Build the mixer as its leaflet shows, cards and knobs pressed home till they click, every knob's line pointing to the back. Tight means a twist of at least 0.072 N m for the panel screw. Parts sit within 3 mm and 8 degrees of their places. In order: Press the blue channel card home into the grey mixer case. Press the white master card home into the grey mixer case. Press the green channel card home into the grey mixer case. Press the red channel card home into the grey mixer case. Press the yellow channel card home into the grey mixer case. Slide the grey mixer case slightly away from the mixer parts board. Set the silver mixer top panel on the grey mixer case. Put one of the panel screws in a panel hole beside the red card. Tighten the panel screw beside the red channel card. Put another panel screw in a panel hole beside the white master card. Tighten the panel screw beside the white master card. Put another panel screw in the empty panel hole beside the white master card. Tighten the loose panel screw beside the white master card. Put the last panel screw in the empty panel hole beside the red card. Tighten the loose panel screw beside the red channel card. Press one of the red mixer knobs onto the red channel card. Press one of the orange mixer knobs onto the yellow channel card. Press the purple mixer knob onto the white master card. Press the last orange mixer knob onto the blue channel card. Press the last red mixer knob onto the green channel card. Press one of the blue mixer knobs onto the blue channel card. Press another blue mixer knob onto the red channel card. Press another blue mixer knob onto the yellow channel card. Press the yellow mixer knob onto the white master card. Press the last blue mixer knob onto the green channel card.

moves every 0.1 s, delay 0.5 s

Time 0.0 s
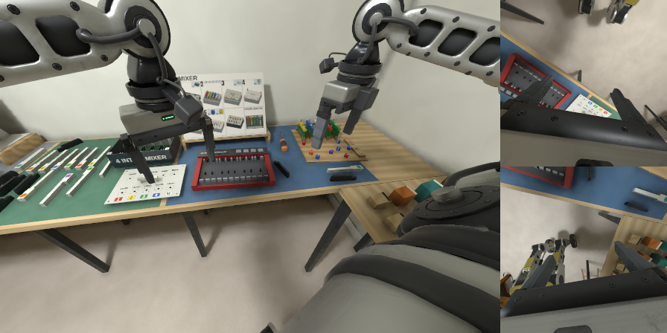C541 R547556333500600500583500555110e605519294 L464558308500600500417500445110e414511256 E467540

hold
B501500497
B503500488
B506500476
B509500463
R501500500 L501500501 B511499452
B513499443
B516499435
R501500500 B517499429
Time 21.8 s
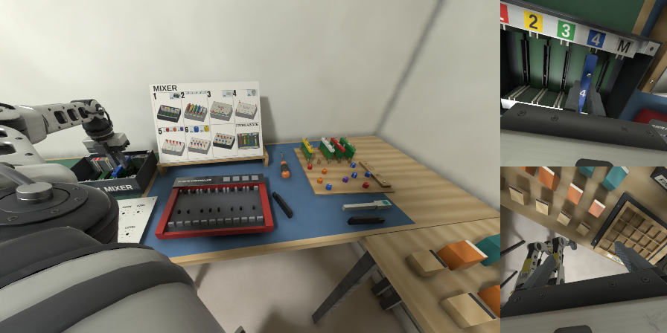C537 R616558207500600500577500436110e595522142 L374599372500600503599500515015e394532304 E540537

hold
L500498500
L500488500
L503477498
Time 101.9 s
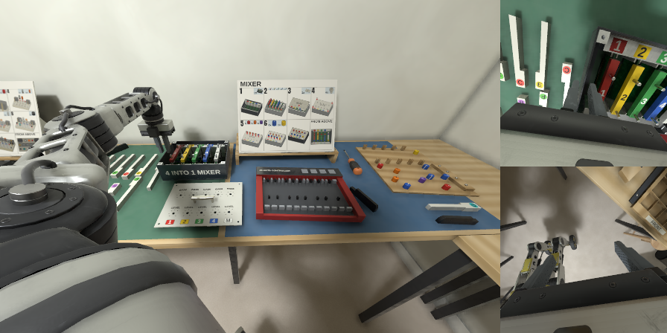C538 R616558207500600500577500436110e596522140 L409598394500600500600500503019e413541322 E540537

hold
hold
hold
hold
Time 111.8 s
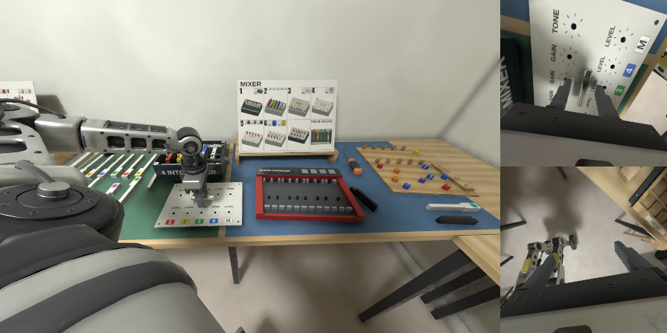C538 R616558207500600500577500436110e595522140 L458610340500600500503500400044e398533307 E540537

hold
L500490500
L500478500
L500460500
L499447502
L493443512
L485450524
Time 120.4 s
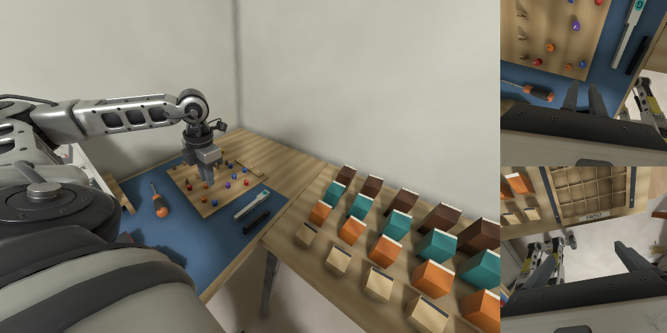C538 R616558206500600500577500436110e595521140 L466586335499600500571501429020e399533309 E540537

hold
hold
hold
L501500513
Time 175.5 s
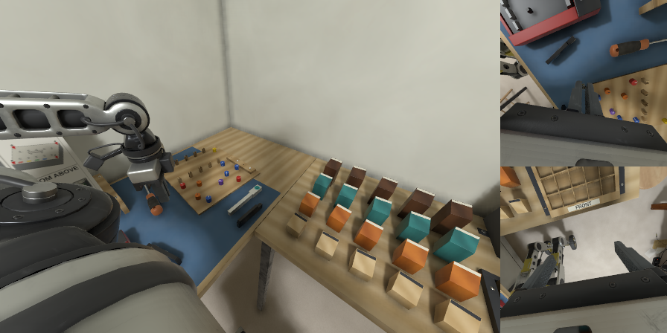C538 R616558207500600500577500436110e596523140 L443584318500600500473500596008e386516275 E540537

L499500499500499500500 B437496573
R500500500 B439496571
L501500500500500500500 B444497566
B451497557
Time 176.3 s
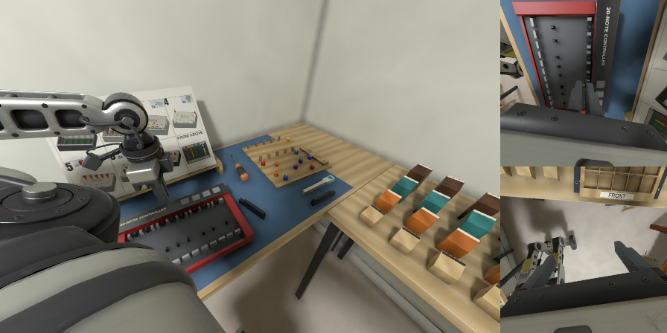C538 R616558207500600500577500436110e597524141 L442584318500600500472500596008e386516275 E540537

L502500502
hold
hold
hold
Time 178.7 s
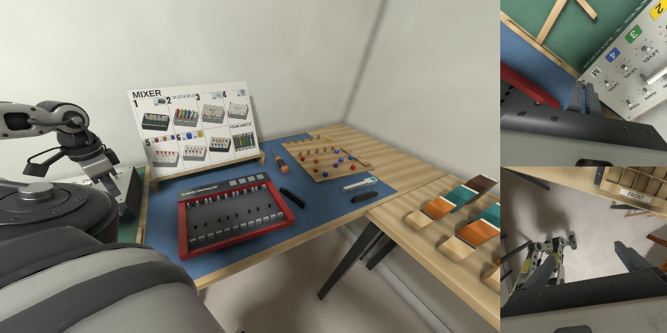C538 R616558207500600500577500436110e596523140 L403589327500600500423500563008e385513260 E540537

L500505500500524500500e498506500
L501502500500546500500e497508498
L501500500500557500500
L501500500500559499500e498507497
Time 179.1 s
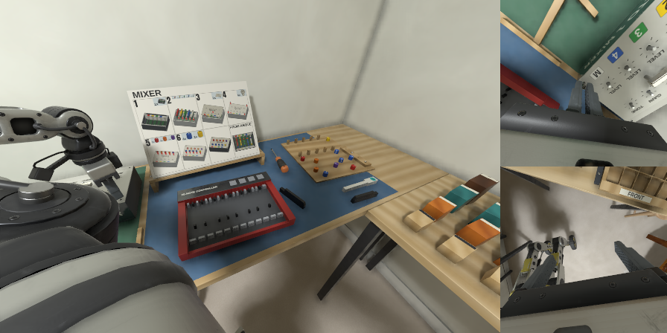C538 R616558207500600500577500436110e596523140 L403593327500600500423500563008e385514261 E540537

L501500500500560499500
L501501500500560500500
L501501500500560500500e499505500
L501500500500560500500
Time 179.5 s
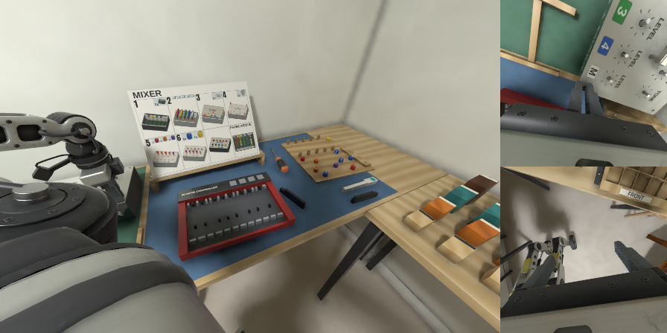C538 R616558207500600500577500436110e596523140 L403595327500600500458500591008e384516261 E540537

L501500500500560499500e498508497
L501500500500560499500
L501500500500559500500e499506499
L501500500500559500500
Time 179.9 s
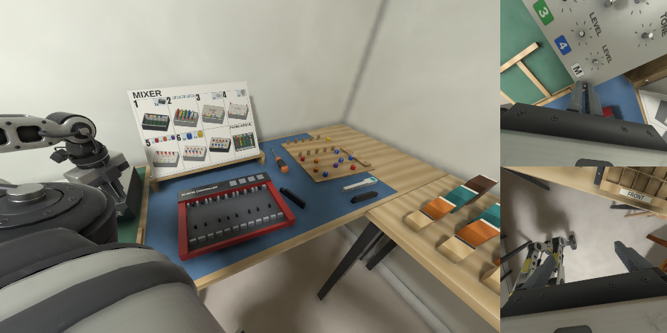C538 R616558207500600500577500436110e596523140 L403595327499600500543500591008e384518261 E540537

L501500500500560500500e499506499
L501500500500560500500
L501500500500560500500e499505499
L501500500499560500500
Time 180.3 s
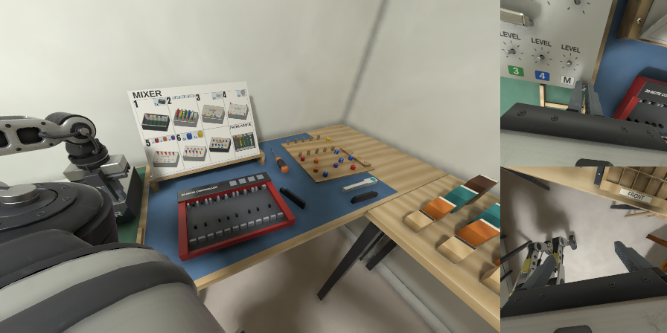C538 R616558207500600500577500436110e596523140 L403595327500600500597500525008e383521260 E540537

L500500500499560500500e499505500
L500500500500559499500
L500500500500559499500
L500500500500560500500e499505498
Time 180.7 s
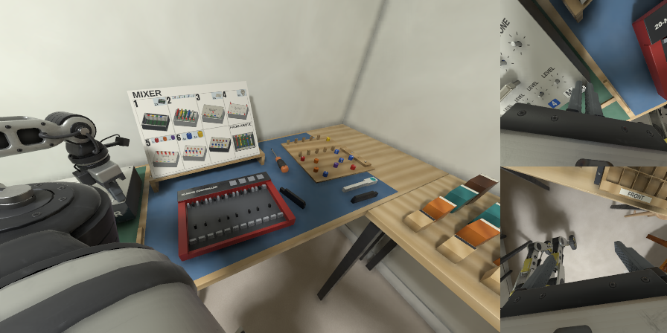C538 R616558207500600500577500436110e596523140 L403595327500600500581501442008e383522260 E540537

L500500500500560500500
L500500500500560500500
L500500500500559500500e500503501
L500500500500559500500
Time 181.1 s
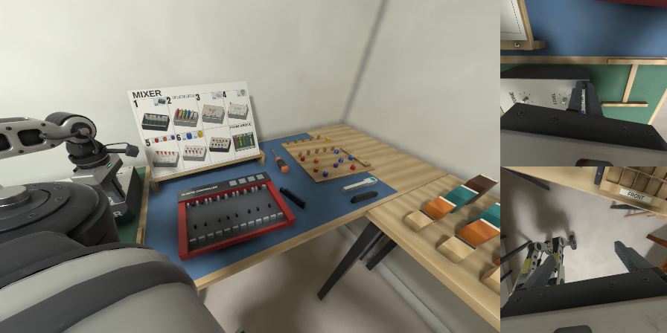C538 R616558207500600500577500436110e596523140 L403595327500600500507500400008e383524260 E540537

L500500500500560500500e500504501
L501500500500556500500
L501500501500535500500
L501500500500514500500
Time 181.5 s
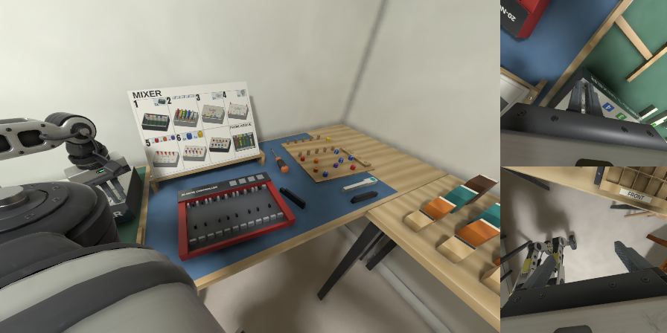C538 R616558207500600500577500436110e596523140 L403595327500600500428500431008e383525259 E540537

hold
hold
L501500500500475500510e500502501
L501500501500450500509
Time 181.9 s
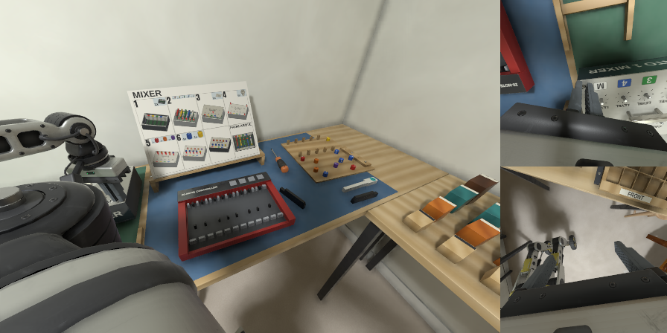C538 R616558207500600500577500436110e596523140 L403595327500600500400500508008e383526259 E540537

L500500500500440500500e500499500
L499500500500439500500
L500500500500439500500e500498500
L500500500500440500500
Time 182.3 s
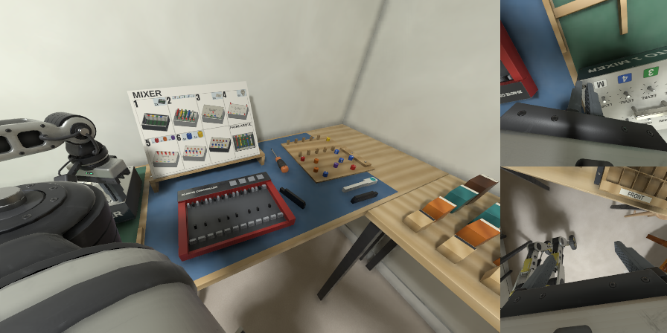C538 R616558207500600500577500436110e596523140 L403595327500600500400500507008e383526259 E540537

L500500500500440500500e500498499
L500500500500439500500
L500500500500439500500e500498499
L500500500500440500500
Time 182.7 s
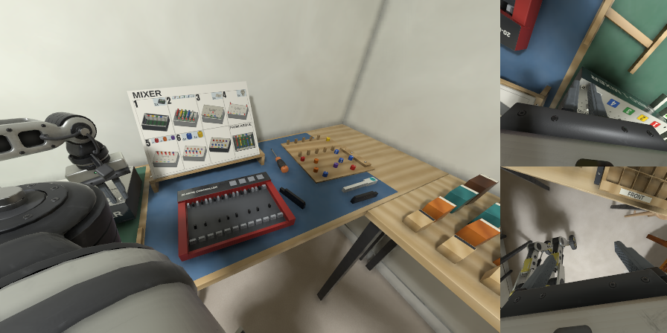C538 R616558207500600500577500436110e596523140 L403595327500600500431500428017e383526259 E540537

L500500500500440500500e501496501
L500500500500440501500
L500500500500440501500e500498500
L500501500500440500500
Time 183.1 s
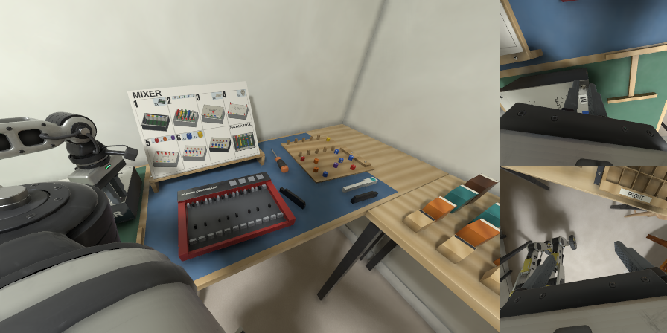C538 R616558207500600500577500436110e596523140 L403595327500600500523500403017e383524260 E540537

L500501500501439500500
L500501500500439500500e501495501
L500500500500440500500
L500500500500440500500e501498502
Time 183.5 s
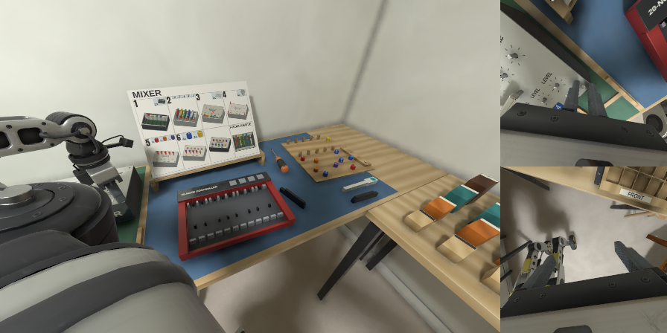C538 R616558207500600500577500436110e596523140 L403595327500600500584500446017e383522260 E540537

L500500500500440500500
L500500500500440500500e501497501
L500500500500439501500
L500500500500439500500e501496501
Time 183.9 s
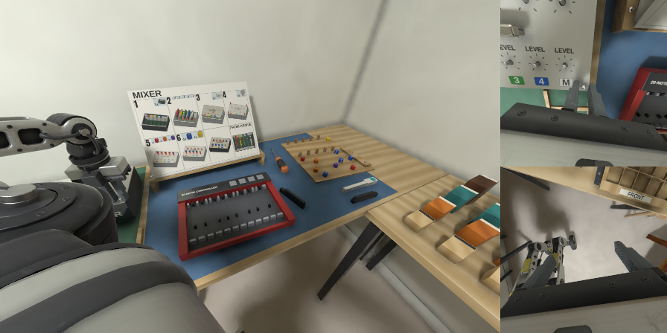C538 R616558207500600500577500436110e596523140 L403595327500600500595500532017e383521260 E540537

L500500500500440500500
L500500500500440500500e501495501
L500500500500440500500
L500500500500448500483e501496501
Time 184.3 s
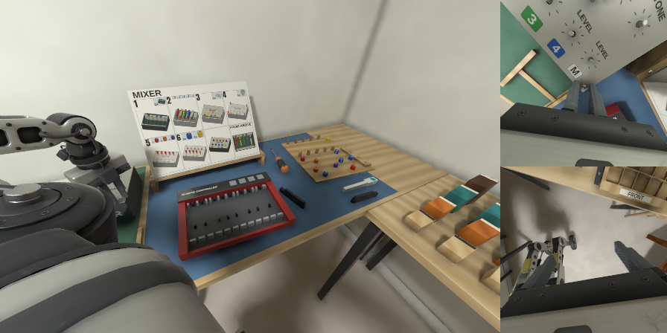C538 R616558207500600500577500436110e596523140 L403595327500600500536500593017e384519261 E540537

L500500500500489500500
L500500500500533500500
L501500500500556500500e498507498
L500500500500561500500
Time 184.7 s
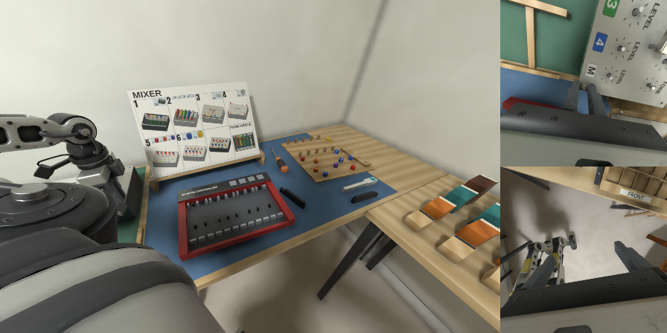C538 R616558207500600500577500436110e596523140 L403595327500600500450500587017e384517261 E540537

L500500500500561500500e498508498
L500500500500561500500
L500500500500561500500e499506499
L501500500500560500500
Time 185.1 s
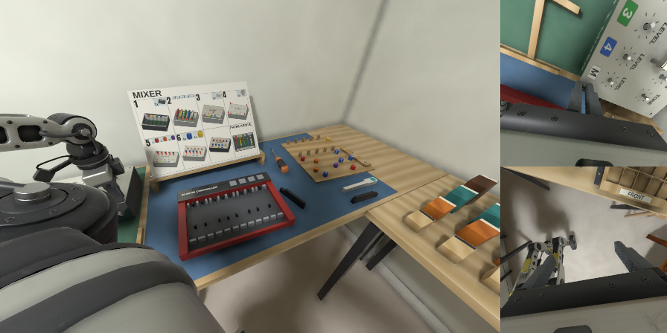C538 R616558207500600500577500436110e596523140 L403595327500600500463500593008e384517261 E540537

L501500500500560500500e499506499
L501500500500561500500
L501500500500561500500e499505500
L501500500499561500500
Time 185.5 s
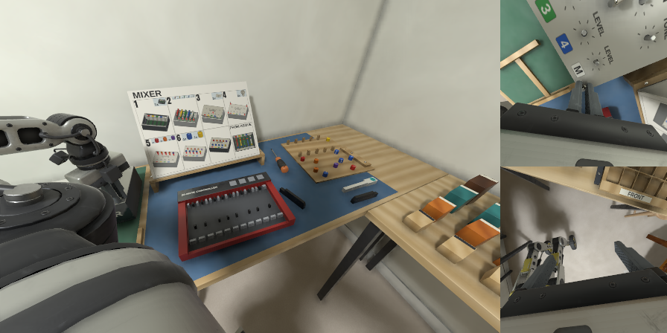C538 R616558207500600500577500436110e596523140 L403596327500600500539500592008e384519261 E540537

L501500500499561500500e499505500
L501500500500561499500
L501500500500561499500e499506498
L501500500500561500500
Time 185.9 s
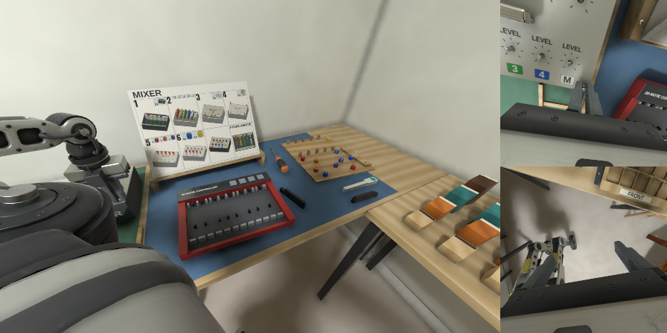C538 R616558207500600500577500436110e596523140 L403595327500600500596500528008e383521260 E540537

L501500500500561500500e499505499
L501500500500561499500
L501500500499561499500e499504500
L501500500500560500500
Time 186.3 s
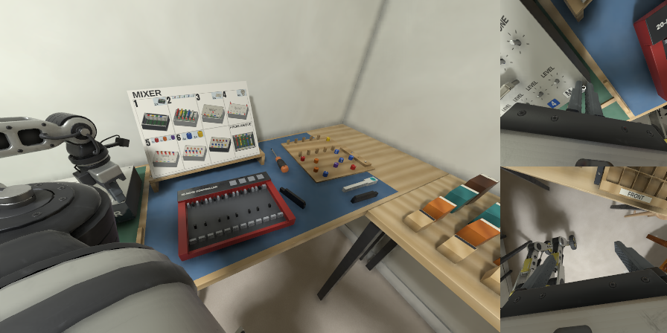C538 R616558207500600500577500436110e596523140 L403595327500600500575500434008e383523260 E540537

L501500500500560500500e500503501
L501499500500561500500
L501499500499561500500e499505499
L501499500499561500500
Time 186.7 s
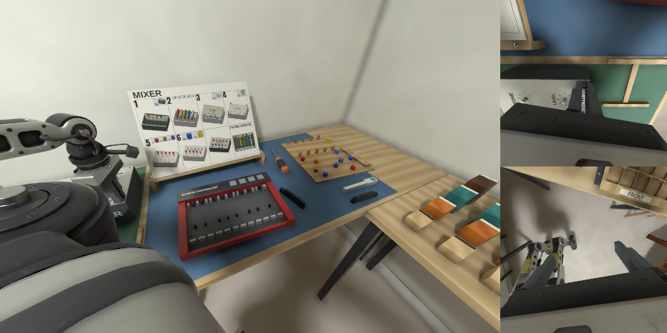C538 R616558207500600500577500436110e596523140 L403596327500600500495500400008e383525260 E540537

L501499500500561499500
L501499500500557499500e500502500
L501499500500536500500
hold
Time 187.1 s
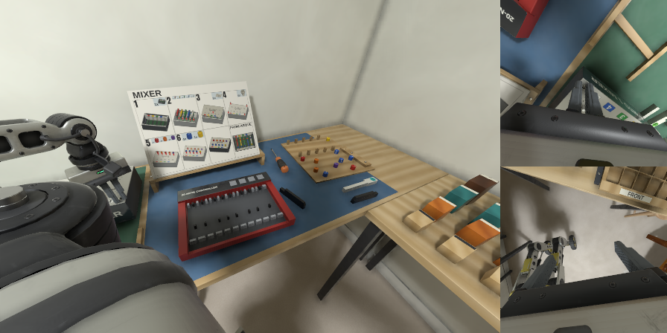C538 R616558207500600500577500436110e596523140 L403596327500600500426500432008e383525259 E540537

L501499500500502500500
hold
hold
L501499500500475500510
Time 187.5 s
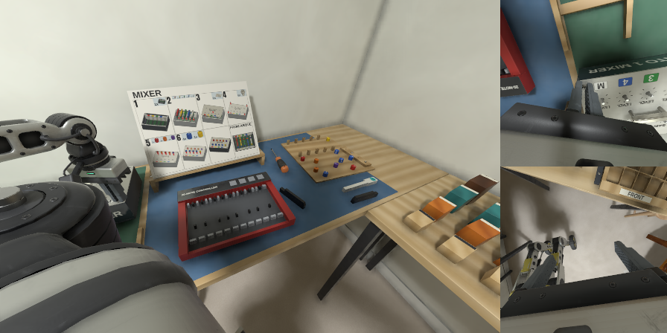C538 R616558207500600500577500436110e596523140 L403595327500600500401500512008e382527259 E540537

L501499500500450500509e500499500
L500500500500439500500
L499501500500439500500e500499500
L500500500500439500500
L500500500500439500500e500498500
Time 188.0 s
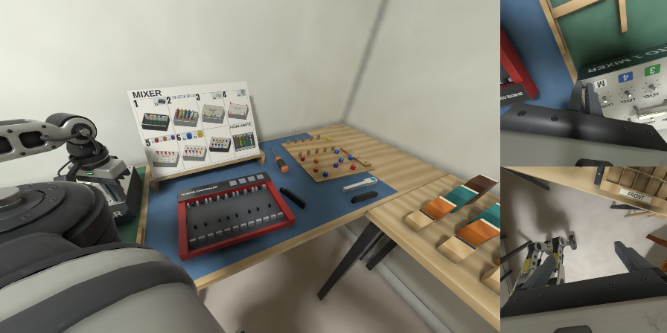C538 R616558207500600500577500436110e596523140 L403595327500600500401500510008e383526259 E540537

L500500500500440500500
L500500500500440500500e500500500
L500500500500439500500
L500500500500439500500
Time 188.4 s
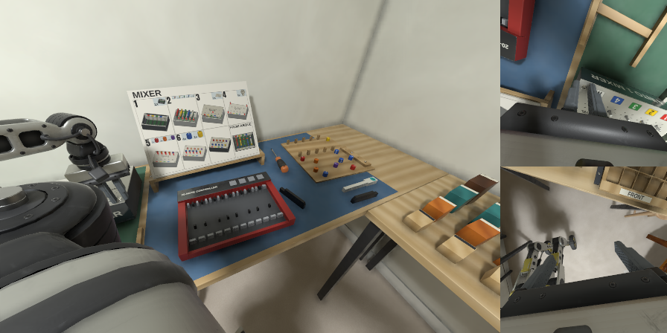C538 R616558207500600500577500436110e596523140 L403595327500600500421500439017e383526259 E540537

L500500500500439500500e501495501
L500500500500439500500e500499499
L500500500500439501500
L500500500500440501500e500496499
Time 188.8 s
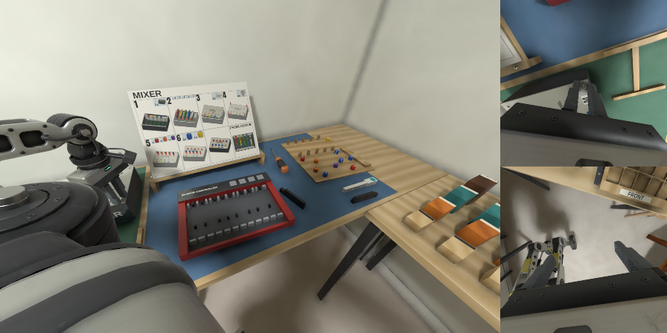C538 R616558207500600500577500436110e596523140 L403596327500600500497500400017e383525260 E540537

L500500500500440500500
L500500500500439500500e500497499
L500500500500439500500
L500500500500440500500e501496501
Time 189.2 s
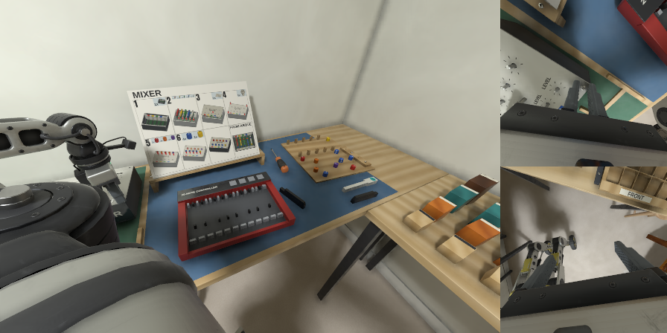C538 R616558207500600500577500436110e596523140 L403595327500600500577500436017e383523260 E540537

L500499500500439500500
L500499500500439501500e501496501
L500500500500439501500
L500501500500440500500e501496501
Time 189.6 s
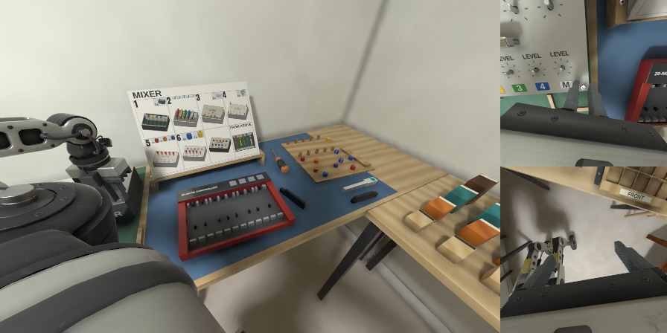C538 R616558207500600500577500436110e596523140 L403596327500600500598500519017e383522260 E540537

L500500500500440500500
L500500500500439500500e501495501
L500500500500439500500
L500500500500448500483e501496501
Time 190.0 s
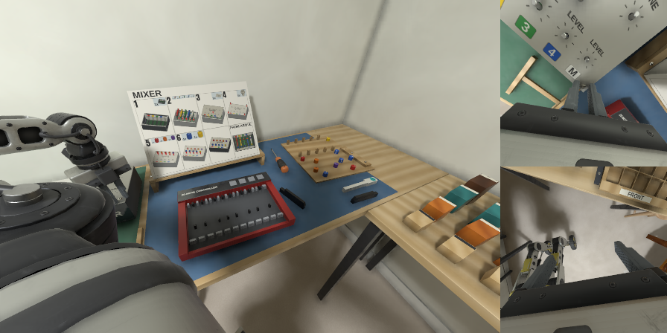C538 R616558207500600500577500436110e596523140 L403595327500600500547500588017e384519261 E540537

L499500500500489500500
L500500500500533500500
L500500500500556500500e498506498
L500500500500560500500
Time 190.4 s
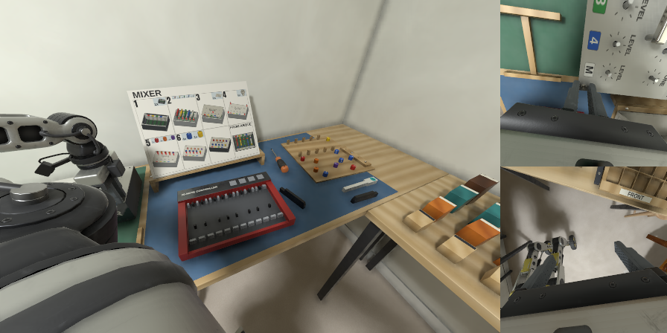C538 R616558207500600500577500436110e596523140 L403595327500600500451500587017e384516262 E540537

L500500500500561500500e498508497
L500500500500561500500
L500500500500561500500
L500500500500561500500e499506499
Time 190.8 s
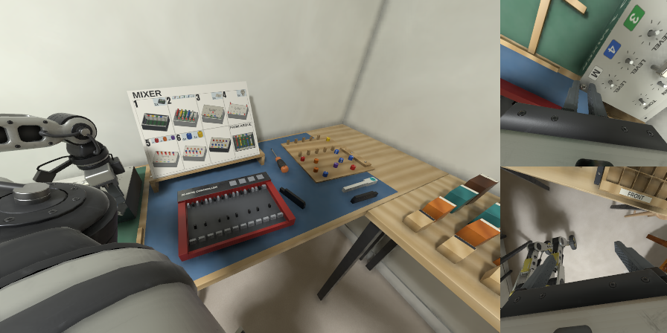C538 R616558207500600500577500436110e596523140 L403595327500600500453500588009e384517261 E540537

L500500500500561500500
L500500500500560500500e499506499
L500500500500560500500
L501500500500561499500e499505499
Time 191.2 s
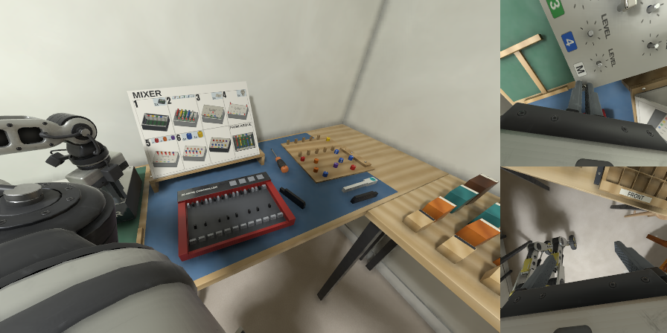C538 R616558207500600500577500436110e596523140 L403595327500600500529500596008e384519261 E540537

L501500500500561500500
L501500500500561500500e499506499
L501500500499561500500
L501500500499561499500e499505500
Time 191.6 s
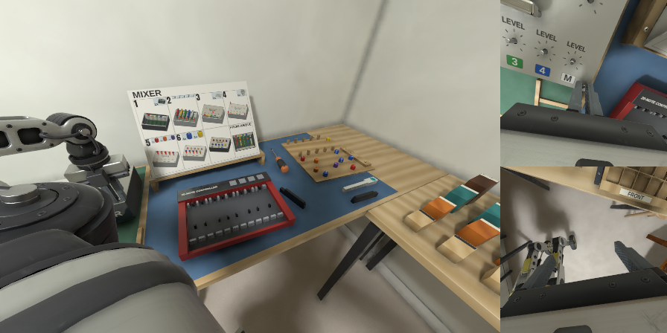C538 R616558207500600500577500436110e596523140 L403595327500600500593500538008e383521260 E540537

L501500500500561499500
L501500500500561499500e499505498
L501499500500561500500
L501499500500561500500e500504501
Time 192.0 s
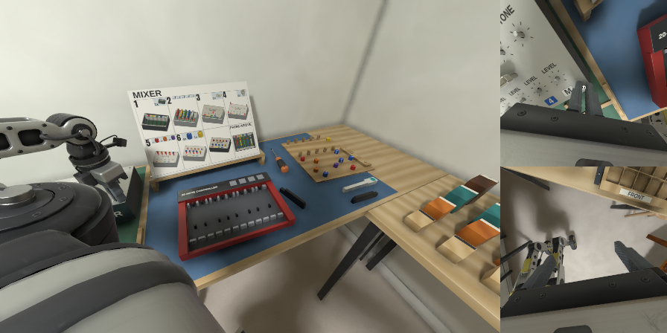C538 R616558207500600500577500436110e596523140 L403595327499600500587501451008e383523260 E540537

L501499500500560500500
L501499500499560499500e499503499
L501499500499561499500
L501499500500561500500e500504501
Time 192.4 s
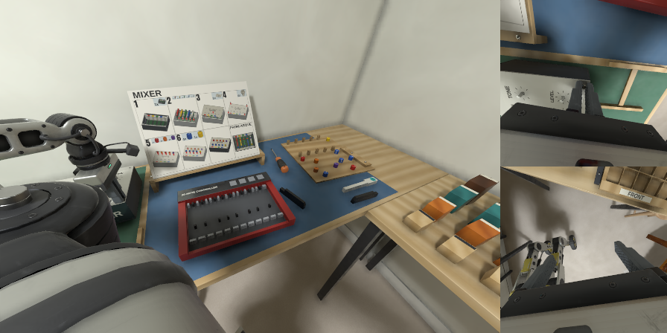C538 R616558207500600500577500436110e596523140 L403596327500600500506500400008e383525259 E540537

L501499500500561500500
L501499500500557500500e499505498
L501499500500536500500
L501499500500514500500
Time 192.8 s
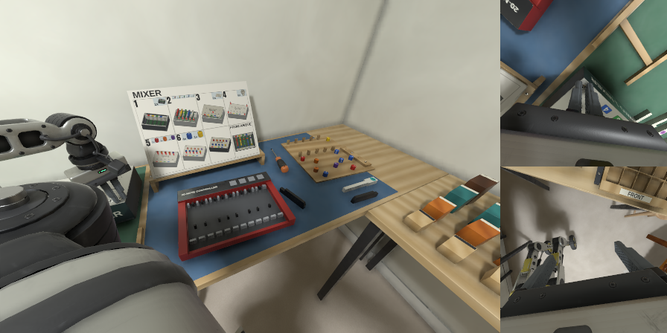C538 R616558207500600500577500436110e596523140 L403595327500600500434500425008e383526259 E540537

hold
hold
L501499500500475500510
L501499500500450500509
